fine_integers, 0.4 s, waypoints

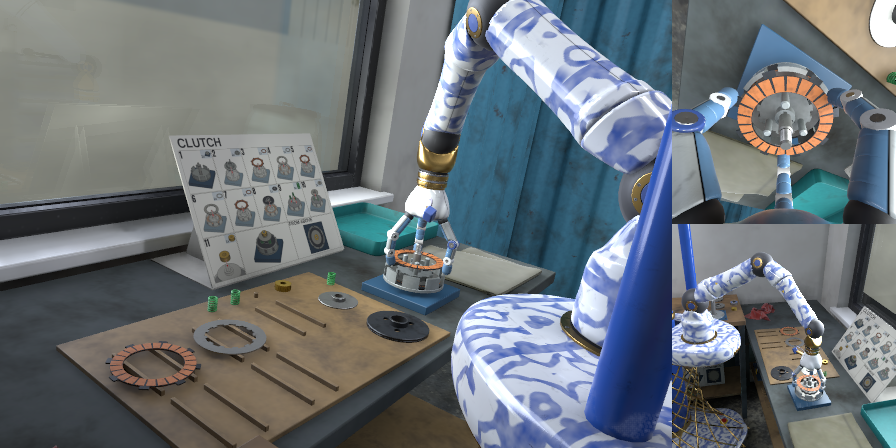R 592 -25 82, 1 0 -100, 84 55 1, 109, tips 0 -64 147, 53 29 147, -54 30 147. Base. Camera -345 534 426, 90 -36 -27, -33 -93 13
59179,-2490,8207,14899,27565,52,10877,0,-6424,14703,5340,2942,14659,-5394,3047,14660,0,0,0

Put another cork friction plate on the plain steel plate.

59181,-2477,7307,14895,27549,71,9418,0,-5442,14763,4196,2191,14663,-4283,2300,14670,4,1,0
